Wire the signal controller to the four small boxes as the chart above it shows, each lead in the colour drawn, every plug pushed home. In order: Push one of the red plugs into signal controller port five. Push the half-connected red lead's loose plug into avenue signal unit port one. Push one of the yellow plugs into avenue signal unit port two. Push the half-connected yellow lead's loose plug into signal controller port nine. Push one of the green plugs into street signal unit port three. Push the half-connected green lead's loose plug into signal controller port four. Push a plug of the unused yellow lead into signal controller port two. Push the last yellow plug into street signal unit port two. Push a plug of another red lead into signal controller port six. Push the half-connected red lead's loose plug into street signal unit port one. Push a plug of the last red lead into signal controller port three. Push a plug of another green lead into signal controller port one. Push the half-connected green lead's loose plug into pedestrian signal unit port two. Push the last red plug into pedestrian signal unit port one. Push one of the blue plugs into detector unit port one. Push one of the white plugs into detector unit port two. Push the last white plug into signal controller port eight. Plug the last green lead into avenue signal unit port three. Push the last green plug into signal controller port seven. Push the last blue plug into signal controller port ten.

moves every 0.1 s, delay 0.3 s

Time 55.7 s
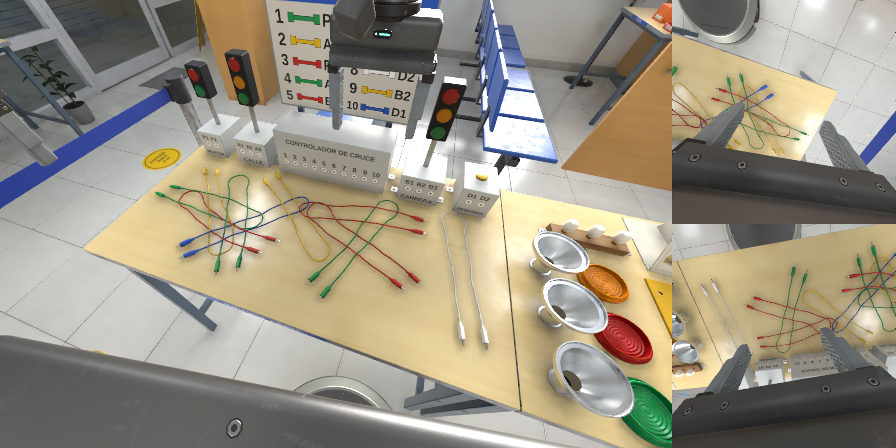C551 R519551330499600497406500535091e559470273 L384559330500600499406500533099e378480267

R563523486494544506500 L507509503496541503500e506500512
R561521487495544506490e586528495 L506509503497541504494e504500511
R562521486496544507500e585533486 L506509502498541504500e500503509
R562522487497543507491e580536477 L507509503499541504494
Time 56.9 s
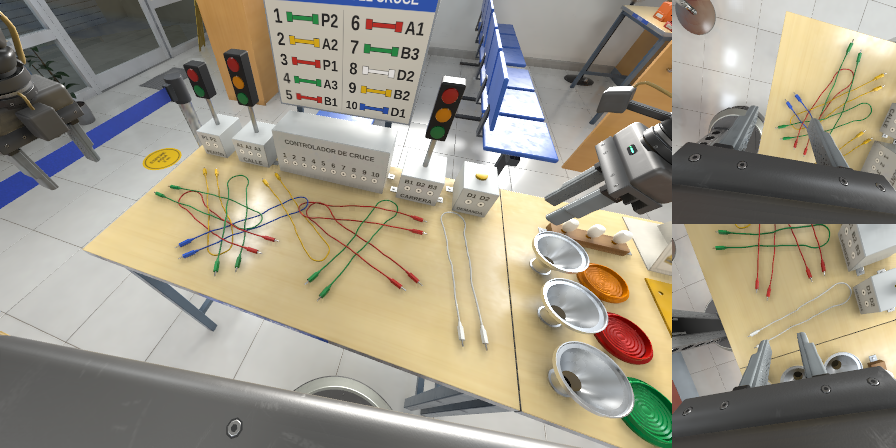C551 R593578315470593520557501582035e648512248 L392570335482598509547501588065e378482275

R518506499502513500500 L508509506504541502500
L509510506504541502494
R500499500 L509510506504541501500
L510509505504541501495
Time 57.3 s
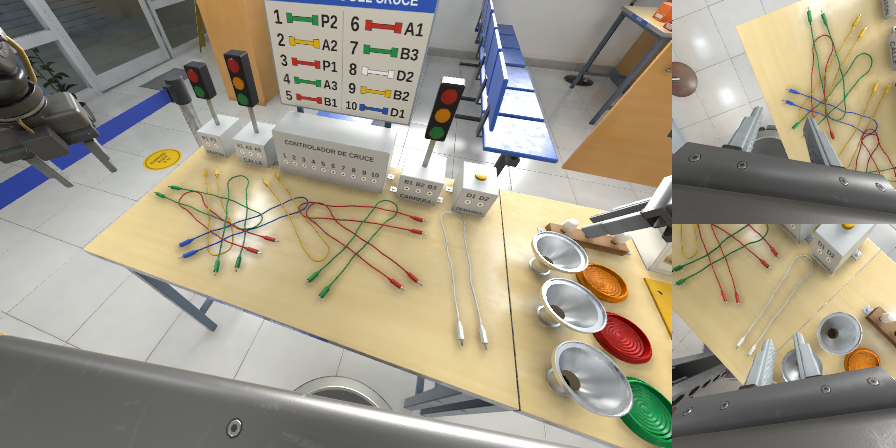C551 R608583312475591534581501558026e655524235 L396573337487596523588500548054e372486272

L512509504505540500500
L512509504505541499494
L512509503504541498500
L511509503504542498495
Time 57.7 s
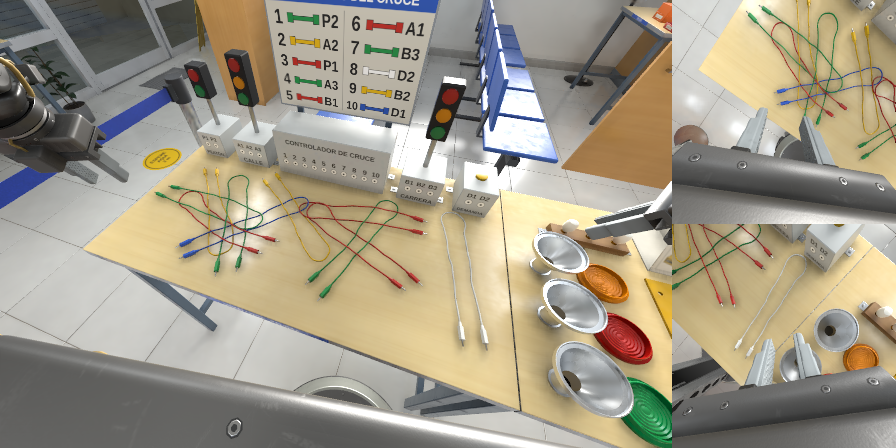C551 R609583312476591534582500558026e656524235 L400577339502594533600501493043e363496269

L511509502504539498500
L511507502503535497494
L509505501502529498500
L506504500502521498500
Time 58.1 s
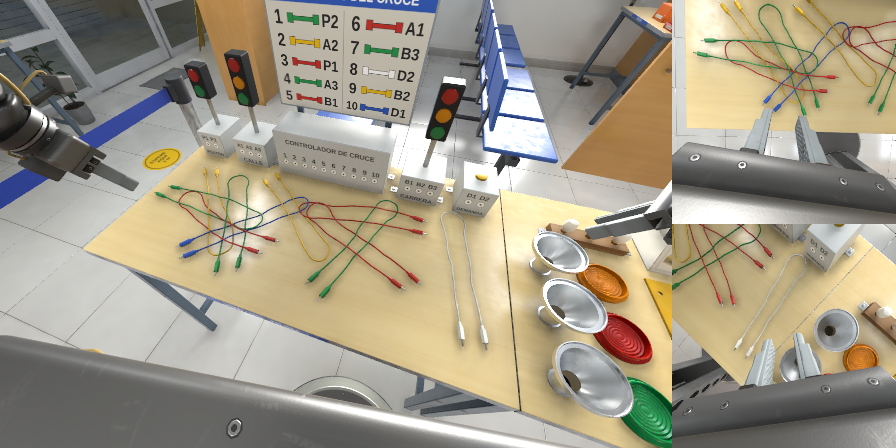C551 R609583312476591534582500558026e656524235 L405581340523592531580500440032e355508267

L503503500501512499500
R500500500
hold
hold
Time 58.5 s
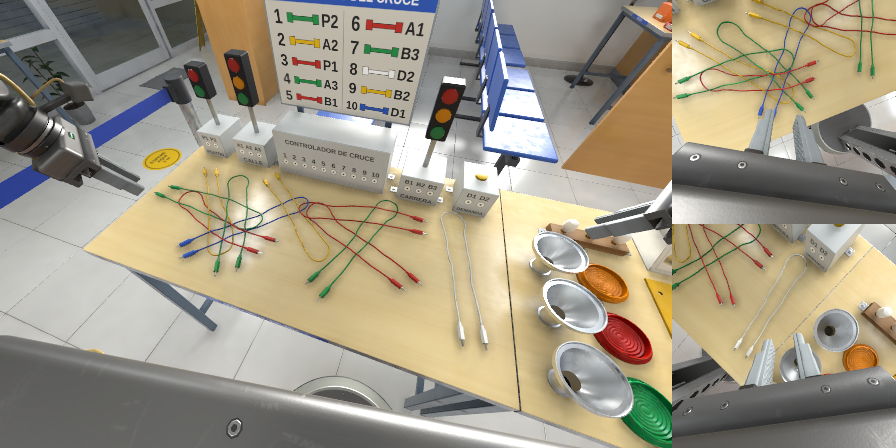C551 R609583312476591534582500558026e656524235 L408583340534591524558500419026e353512268

hold
R500497500 L500497500
R500490500e500490499 L500490500e499492499
R500482500e500481499 L500482500e499484500
R500478500e500477500 L500478499e499479500
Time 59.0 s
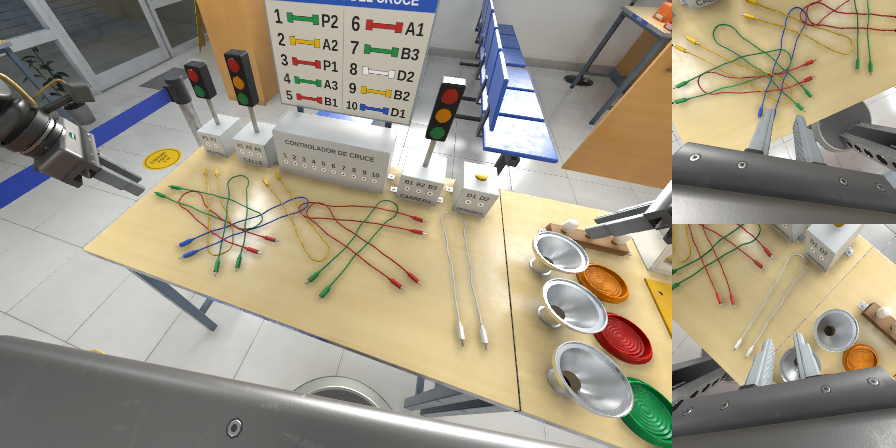C551 R609583312476591534582500558026e656524235 L408583340534591524557500418026e354511269

R500482499e500481500 L500482499e499481500
R500490500e500489500 L500490500e500488501
hold
hold
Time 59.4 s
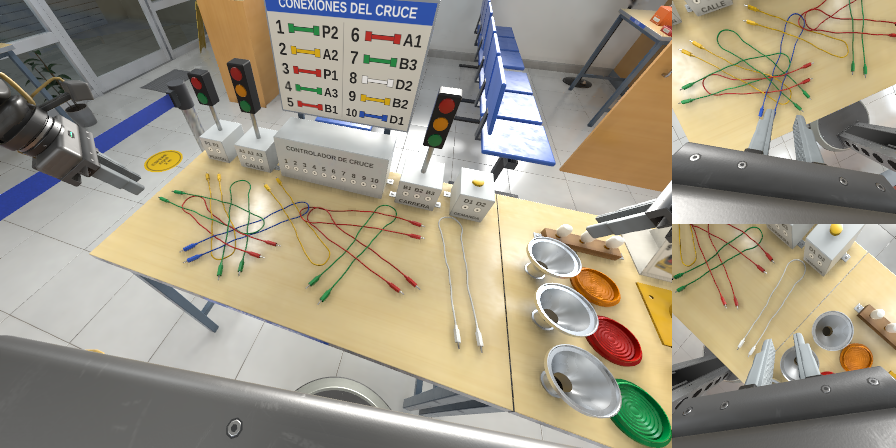C551 R609582313476591535582500558026e656524235 L408582340534591524557500418026e354512269

hold
hold
hold
B501500497
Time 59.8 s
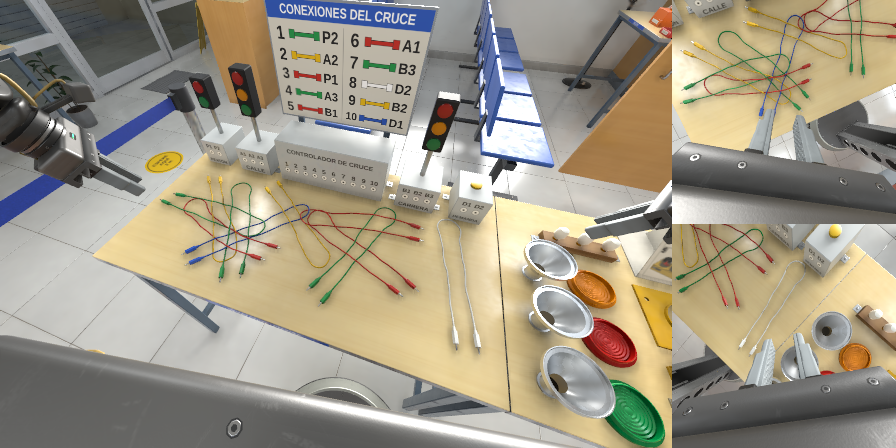C551 R609583312476591534582500558026e656524235 L408583340534591524557500418026e354512269

B506500486
B514500467
R502501501 L502500502 B520499452
R503502502 B522499446
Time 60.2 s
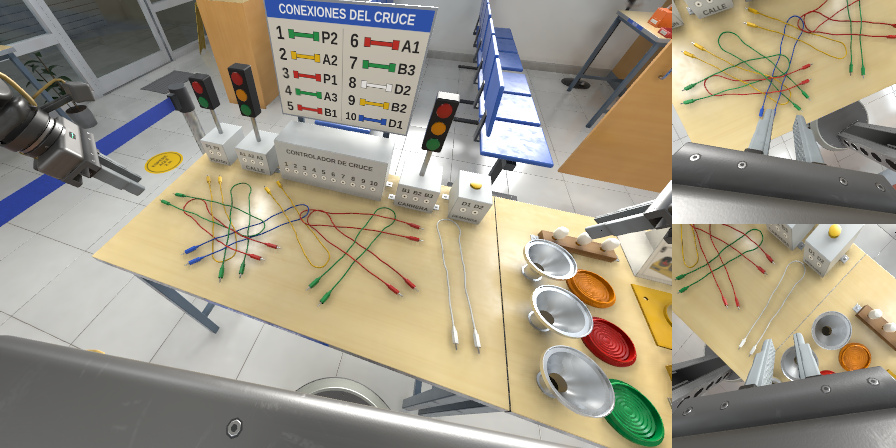C551 R609582313476591535582500558026e656524236 L408582341534591524557500418026e354512269

B520499454
B513500470
hold
R496497497 L496499496
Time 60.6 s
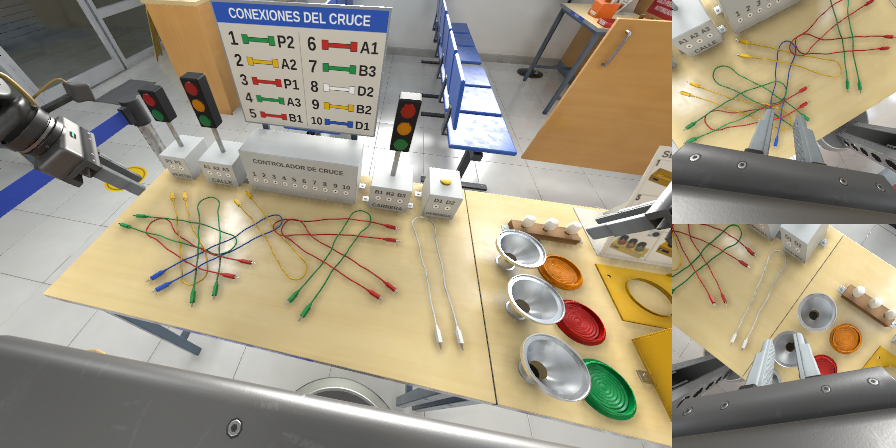C552 R609583312476591534582500558026e655524234 L408583340534591524557500418026e353511268

hold
hold
L502501502
hold
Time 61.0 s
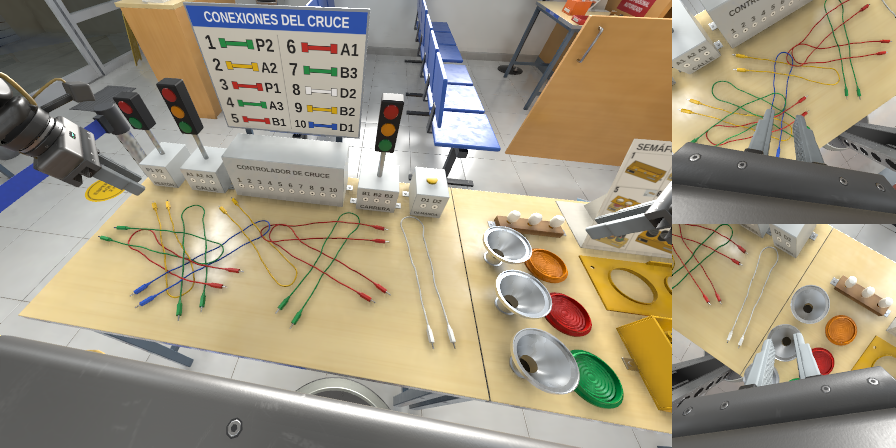C551 R609582313476591535582500558026e656524236 L408582341534591524557500418026e354512269

hold
hold
hold
hold
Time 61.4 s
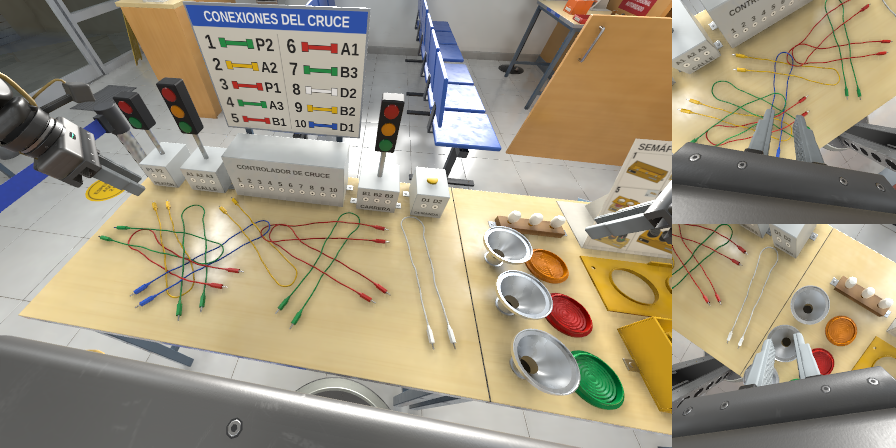C551 R609583312476591534582500558026e655524235 L408583340534591524557500418026e353512269

hold
L500500500
L498502500500499498500
L497505501500498496500
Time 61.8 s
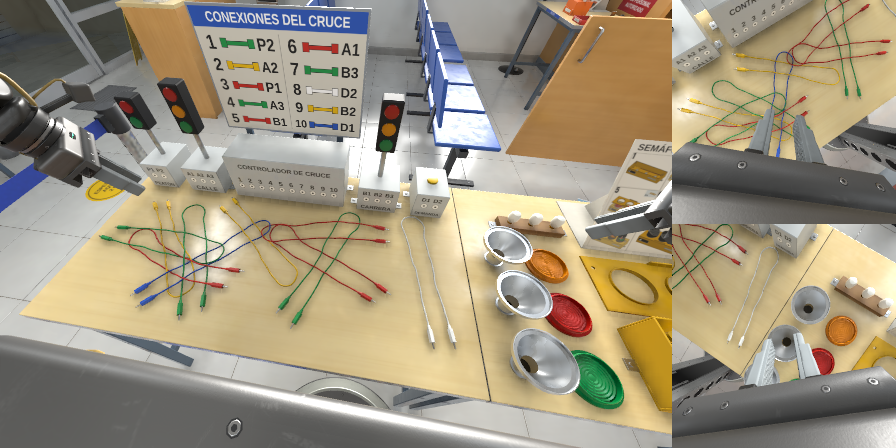C551 R609583312476591534582500558026e656524235 L408583340534591524557500418026e354512269

L496508503501497495500
L495512504501496493500e490523495
L496516505501495491500e488529494
L499520506500495489500
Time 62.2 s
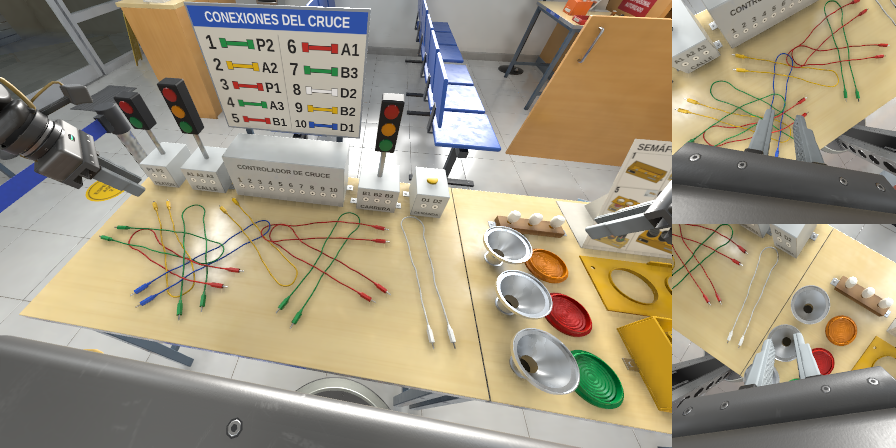C551 R609583312476591534582500558026e656524235 L407584341538589525559498420026e352516268

L503524508500495487500
L509528510500496486500e490551503
L517531513499497486500e493556510
L527534514499499485500e498559517
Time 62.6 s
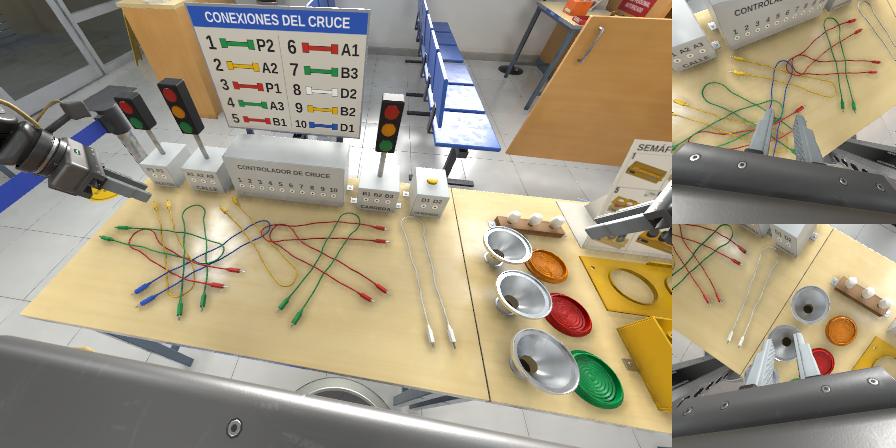C551 R609583312476591535582500558026e656524235 L407592344549583528564488424026e347530266

L537535516498500485500e503559522
L549533518499503485500e510556530
L561531519499506486500e518554540
L570529517498509488500e525549545
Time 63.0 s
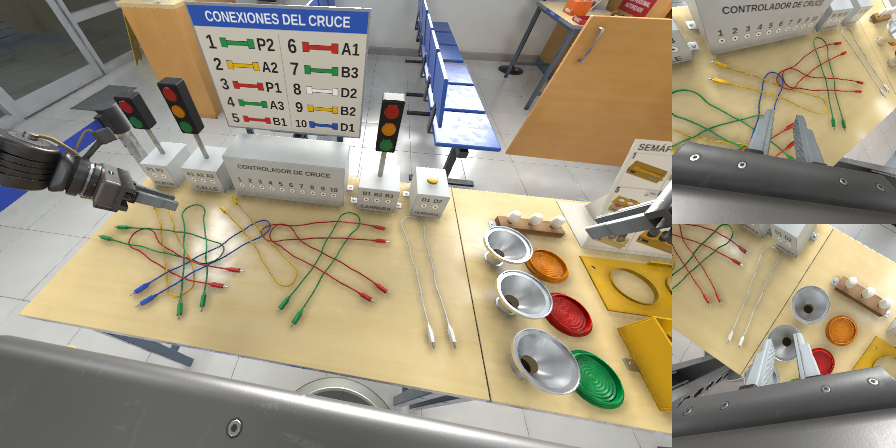C551 R609582312476591534582500558026e656524235 L416605349564571528561474426026e346553272

L579524515499511491500e533543552
L586518511500513493500e540533557
L590513507501515496500e546522559
L589509502503516499500e551511560
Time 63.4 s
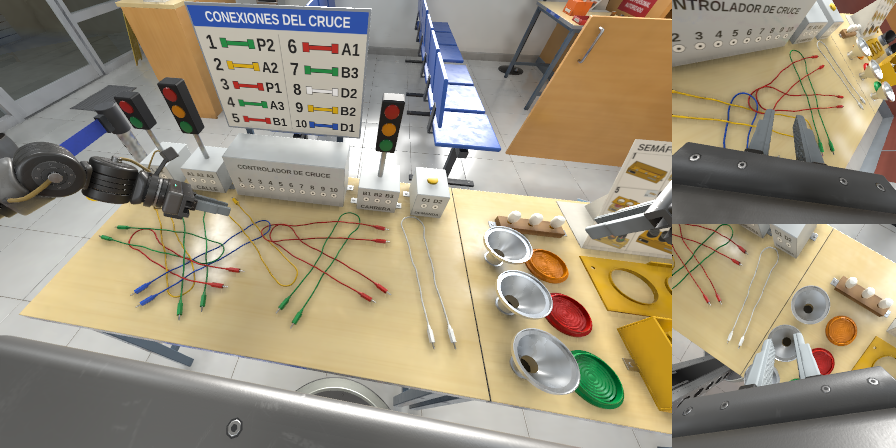C551 R609582312476591534582500558026e656524235 L444617356578560518547462420026e356574290

L586506498504517502500e554500558
L580504494505517504500e557491555
L573502492507517506500e558482550
L564503490509517509500e557476543
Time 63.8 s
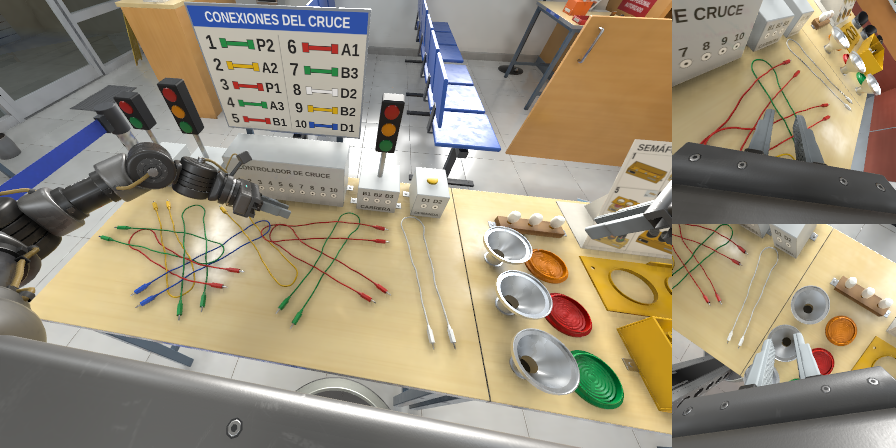C551 R609583312476591534582500558026e656524235 L480622357582557501526464411026e376580314

L555503491510516510500e556471537
L544503493510514511500e552470529
L536503495511512511500e548468523
L529503496511511510500e544467518
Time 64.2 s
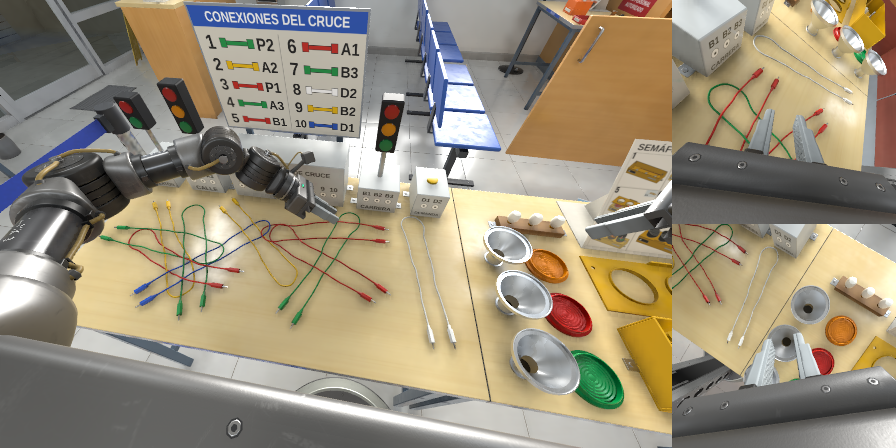C551 R609583312476591534582500558026e656524235 L507623353574566489507476403026e400571332

L521503499510509510500e539469513
L515502501509507509500e533472509
L511502502508506507500e526479506
L507501502507505505500e518483504
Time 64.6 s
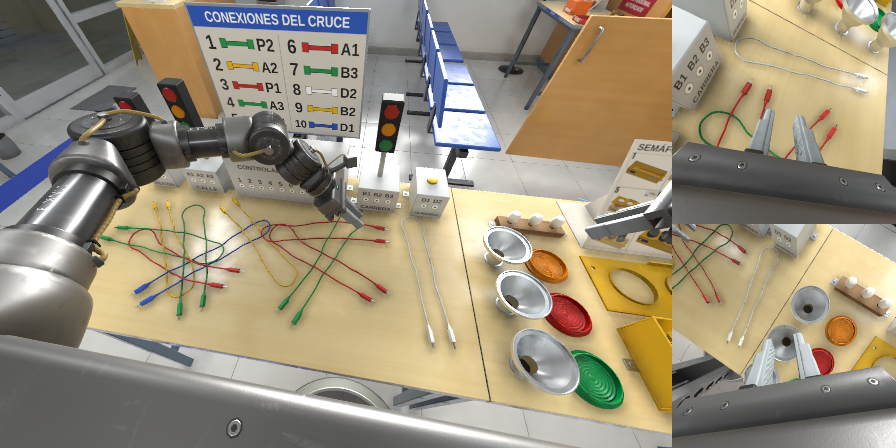C551 R609583312476591534582500558026e656524235 L520625351562578489493491401026e418558340

L504500502504503504500e513488503
L502499501502501502500
hold
hold
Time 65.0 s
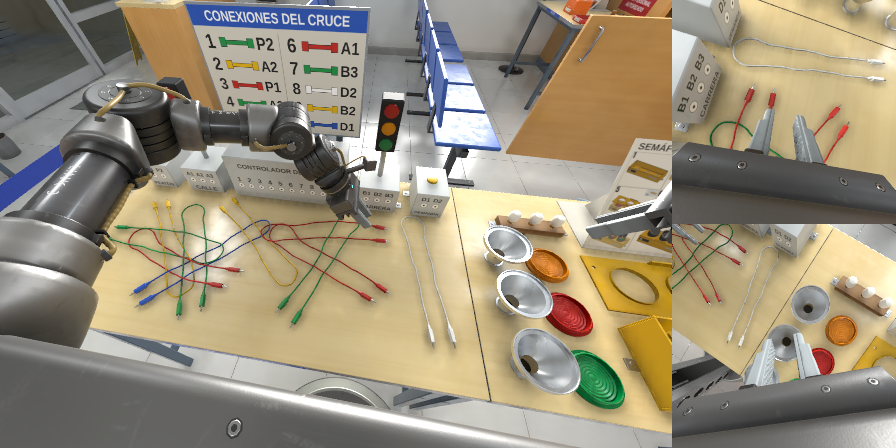C551 R609582312476591534582500558026e655524235 L523624352555583492487499401026e427550341

hold
L500510505
L501521510
L502533512
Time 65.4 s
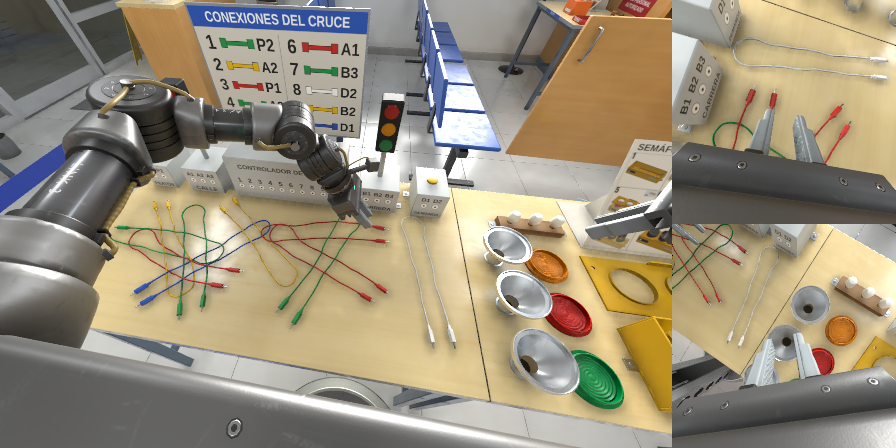C551 R609583312476591534582500558026e656524235 L523625352554584493487500401026e428550342

L502538511
L501534507
L500523502
L500511500
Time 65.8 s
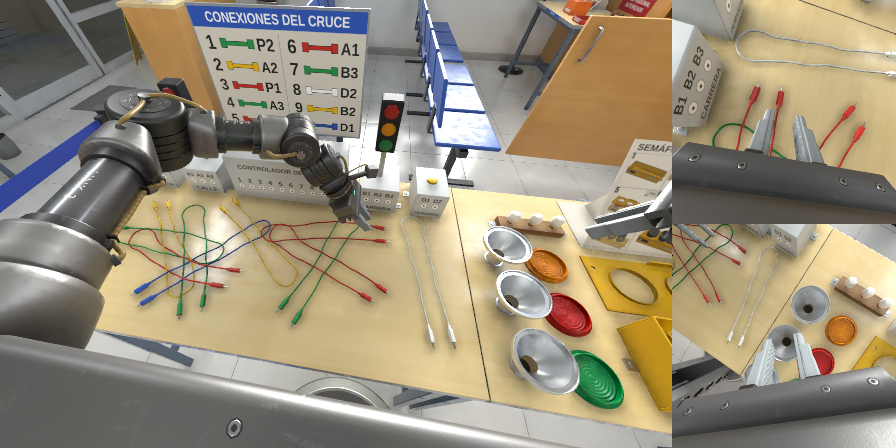C551 R609583312476591534582500558026e656524235 L524636356554584492487499401026e431558342

hold
hold
hold
L508504499
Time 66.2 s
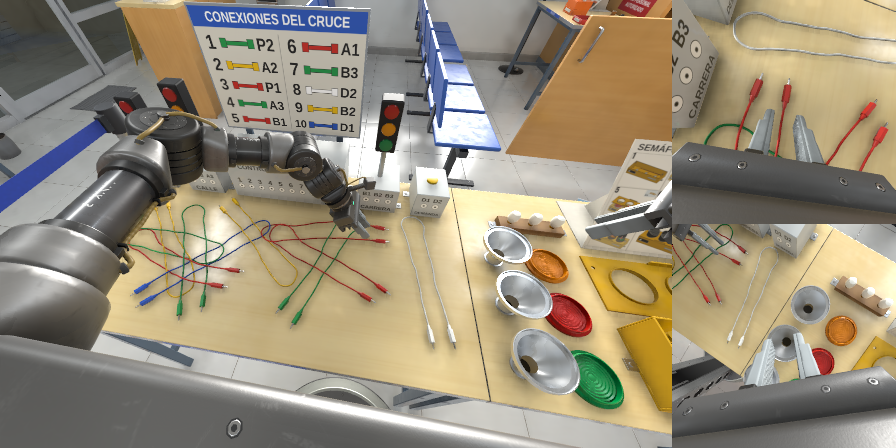C551 R609583312476591535582500558026e656524235 L524643357554584493487500401026e432562341

L517508497
L524515496
L524518497500499500500
L517520497
L507516499
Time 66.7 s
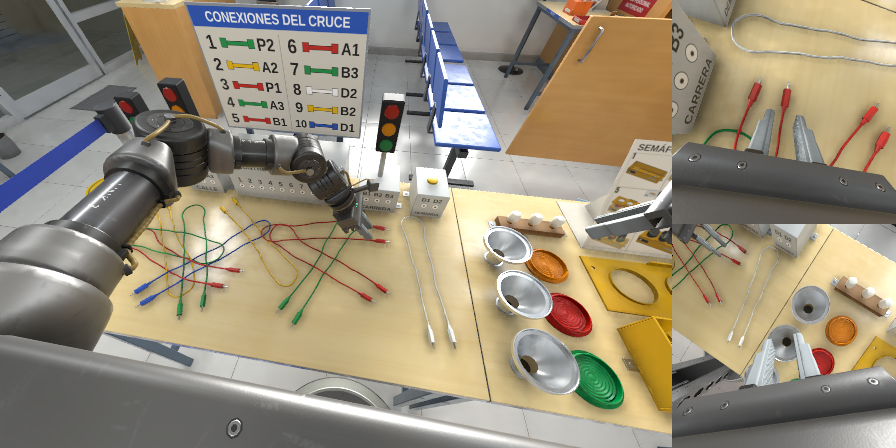C551 R609583312476591534582500558026e656524235 L529645356554584493487500401026e438564341

L500509500
hold
hold
L501500500501500500474
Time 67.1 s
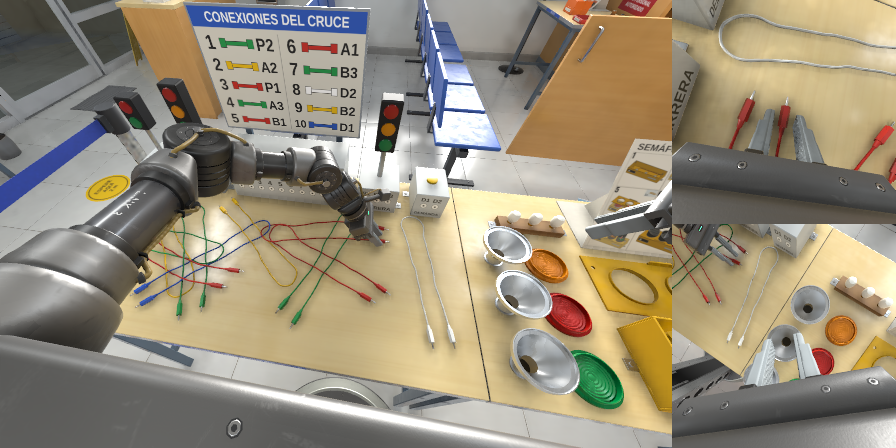C551 R609583312476591534582500558026e655524235 L534652356554584493488499401026e442569340

hold
L500500500500500500500
hold
hold
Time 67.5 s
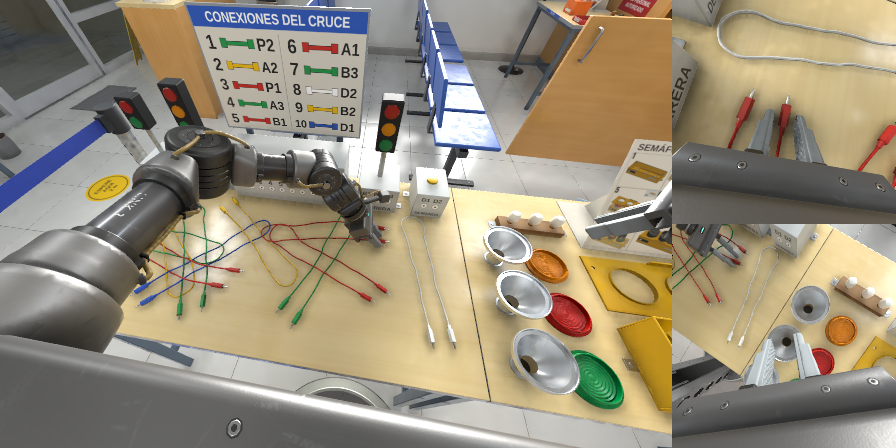C551 R609583312476591534582500558026e655524235 L534652356554584494488500401024e442569340

hold
hold
hold
L500487500
L499473500
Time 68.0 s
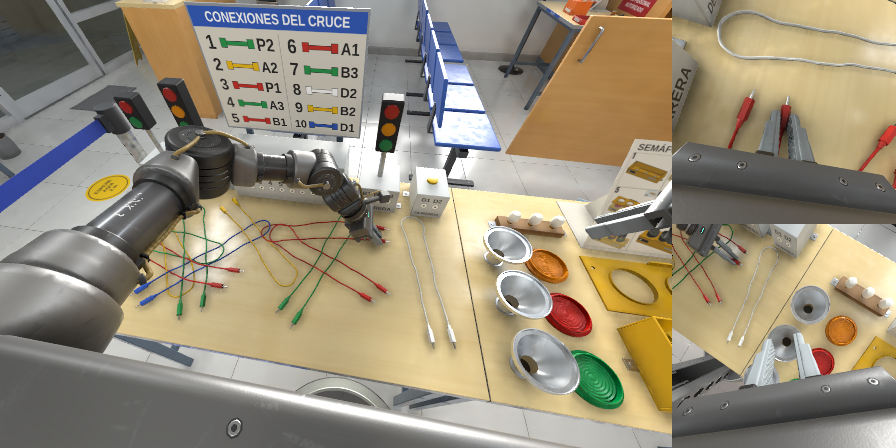C551 R609583312476591534582500558026e656524235 L534652356554584493488500401012e443569340

L495459502500497500500
L487456504500493500500
L468468511500481500500
L448486517500470500500
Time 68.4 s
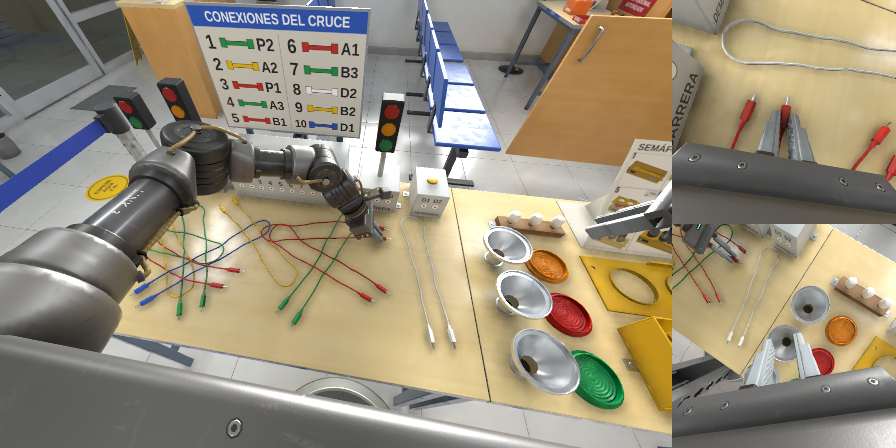C551 R609583312476591534582500558026e656524235 L534646356554584494488500401012e440563341

L434497522500463499500e440499492
L431499523500462499500
L433499522500463499500
L433500521500462500500
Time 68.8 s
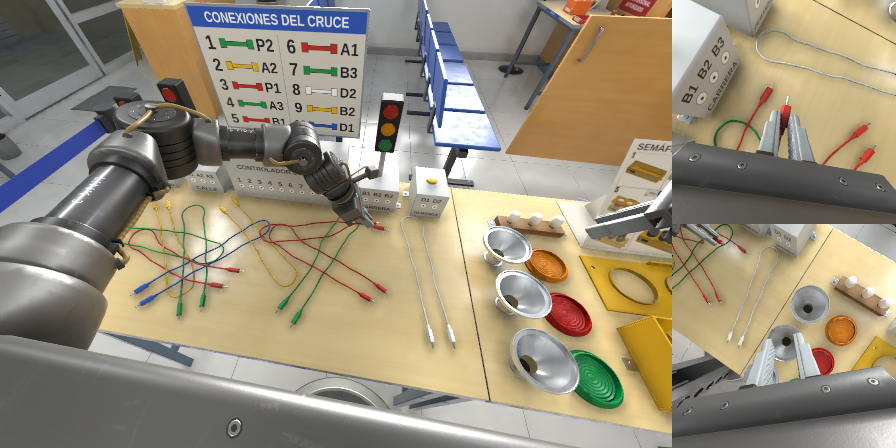C551 R609583312476591534582500558026e655524235 L519635361554584511519500402012e420559340

L432500521500462500500
L431500521500462500500
L431500520501462500500
L433501520501463501500e482494492
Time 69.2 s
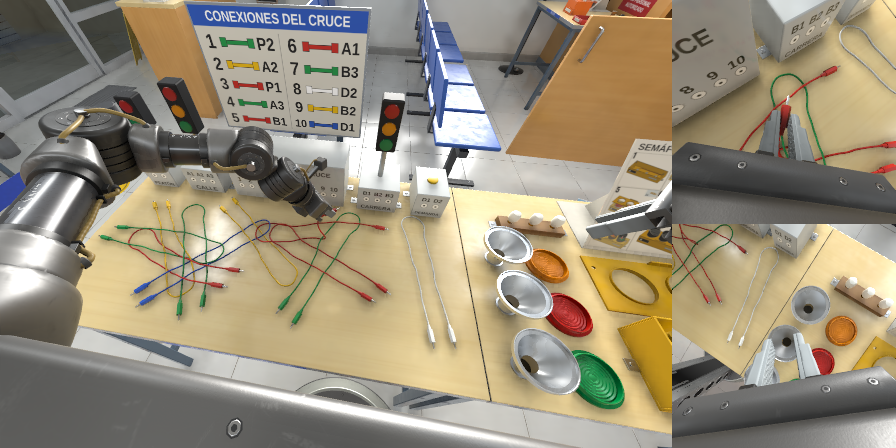C551 R609582312476591535582500558026e656524235 L492634370542583537566500425012e401559335

L444508524500469501500e491496496
L459516527500477501500
L479520523500487501500
L493517518
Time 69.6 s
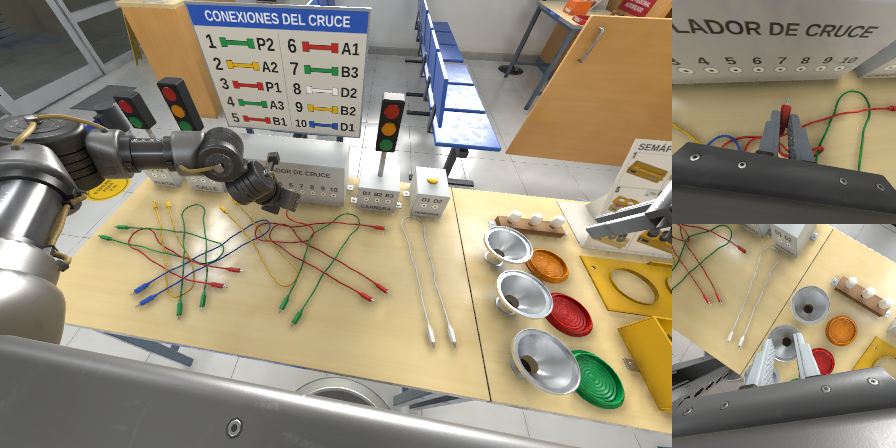C551 R609582312476591534582500558026e656524235 L465635379519582553595499468012e393558331

L500509509
L501503503
hold
hold
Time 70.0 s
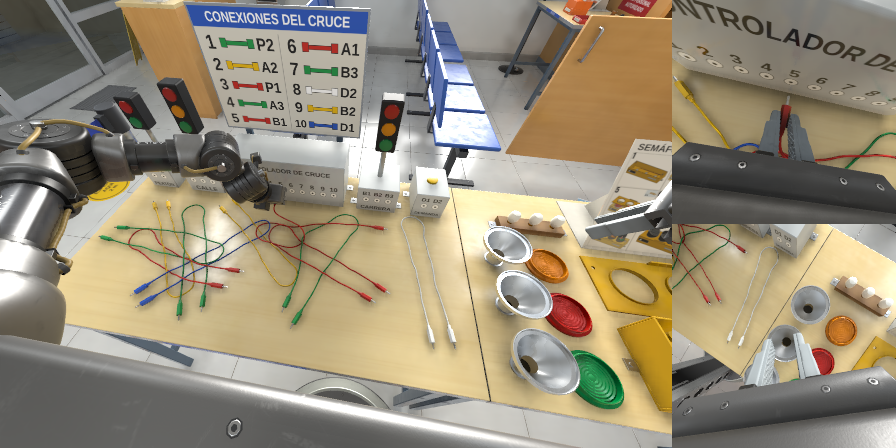C551 R609583312476591534582500558026e656524235 L457642388509583555599500484012e395561331

hold
hold
L501499505500499500500
L502499510
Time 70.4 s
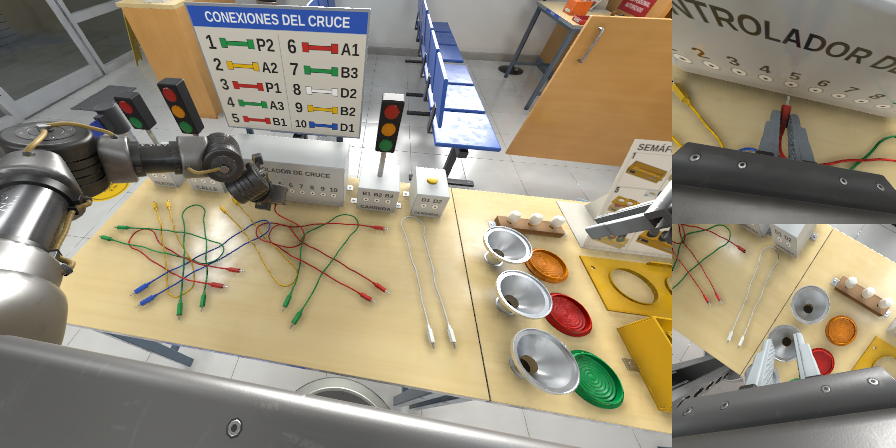C551 R609583312476591535582500558026e656524235 L457642388509583556599500483012e395561331

L502499511
L501499510
L502499510
L502500511
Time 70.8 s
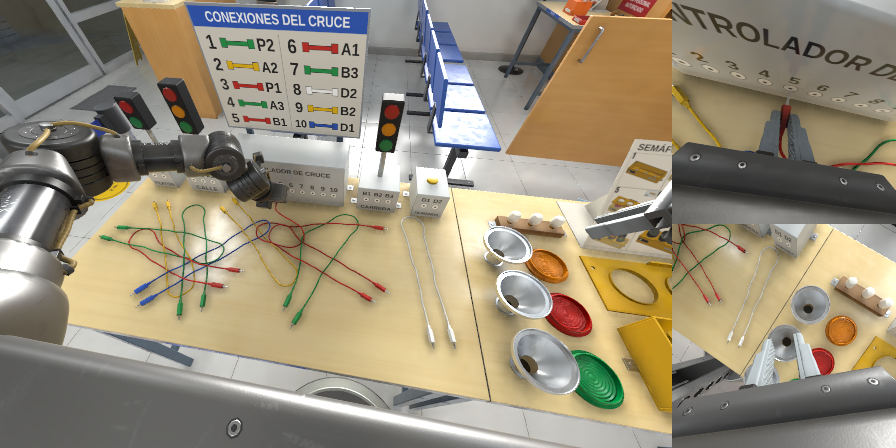C551 R609583312476591535582500558026e656524235 L458642391509583556599500484012e396561332

L502500513
L502500514
L502500512
hold
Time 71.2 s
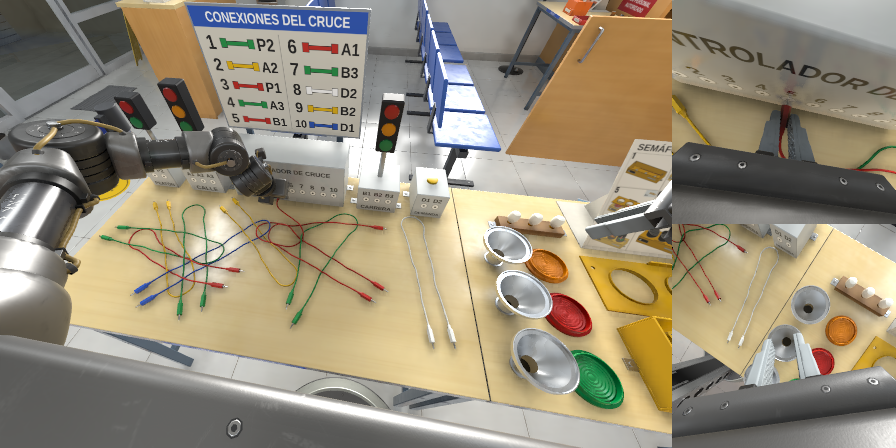C551 R609582313476591535582500558026e656524236 L458641394509583555599500484012e398561334

hold
hold
L500500503
L499500498
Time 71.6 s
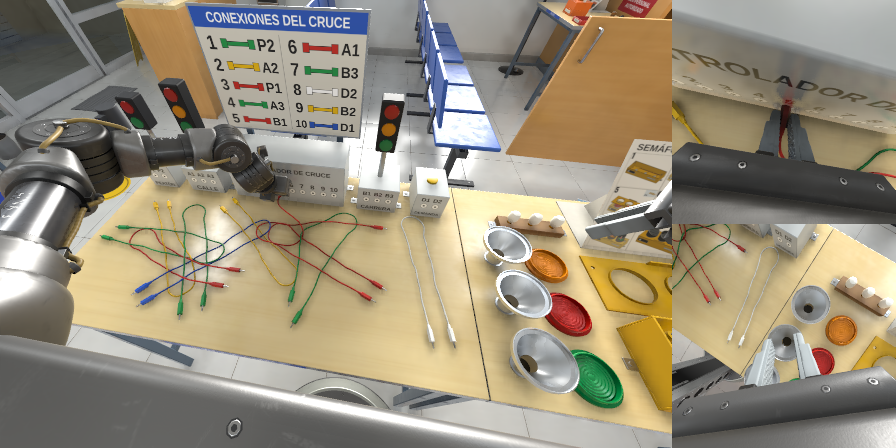C551 R609582313476591535582500558026e656524236 L459641396509583554599500484012e399561334

hold
L500500498
hold
hold
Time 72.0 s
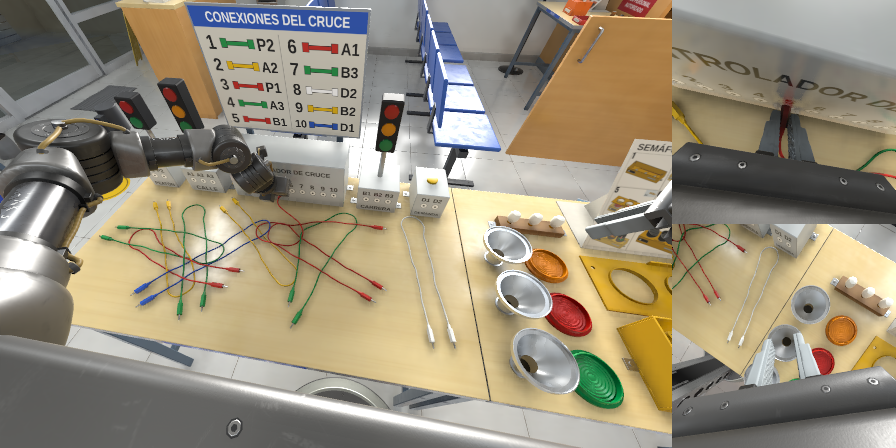C551 R609583312476591534582500558026e656524235 L458641395509583556599500484012e398561333

hold
L500499498500500500513
hold
hold
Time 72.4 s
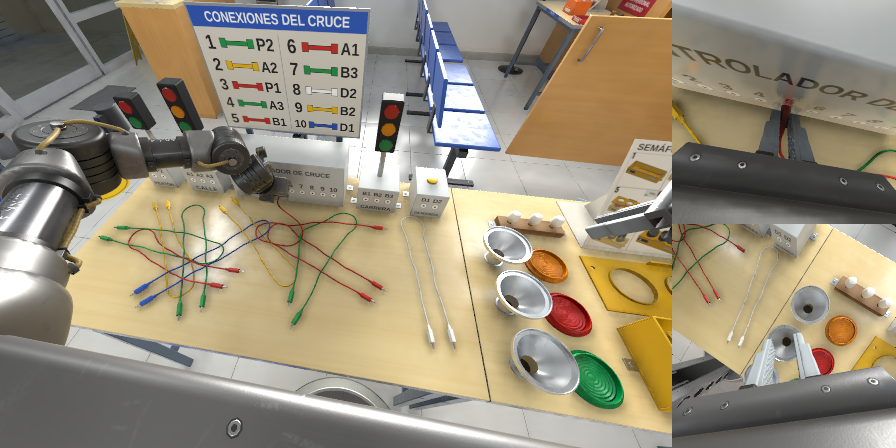C551 R609583312476591534582500558026e656524235 L458641395509582556599500484012e398562333

hold
hold
hold
L499488494
